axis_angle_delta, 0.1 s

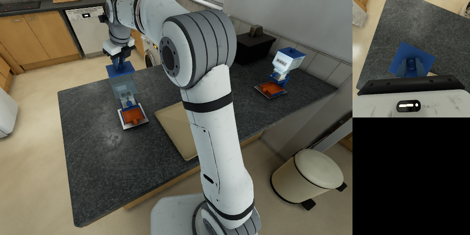R 628 320 1231, 27 31 -91, 76 -65 0, 22. Camera 2 142 1568, 66 -7 -74, -11 -99 0

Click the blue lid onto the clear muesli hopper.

position: -0.1 0.7 -1.8; rotation: 0.90 -0.17 -0.39 0.2; gripper: 0.0
